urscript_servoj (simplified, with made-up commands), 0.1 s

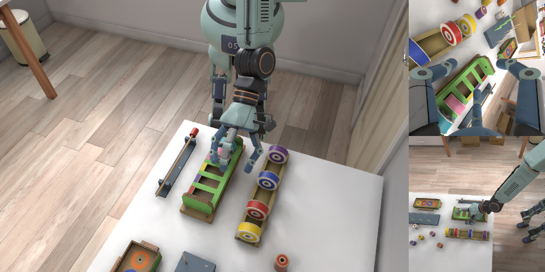R joints -5 41 100 47 -21 29, 671 -5 114, 71 -20 -67, 8 -93 36, 81, tips 0 -49 146, 42 24 146, -42 25 146. Torso joints 278. Camera 1127 25 757, -64 -12 -76, -11 99 -6
servoj([-0.0859, 0.7231, 1.7395, 0.8236, -0.3694, 0.5079])
rq_move(109)
set_thumb([0.000, -0.049, 0.146])
set_index([0.042, 0.024, 0.146])
set_middle([-0.042, 0.025, 0.146])
set_torso([0.278])

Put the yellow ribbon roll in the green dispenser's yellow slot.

servoj([-0.1131, 0.8204, 1.5451, 0.9831, -0.3304, 0.3351])
rq_move(110)
set_index([0.041, 0.024, 0.146])
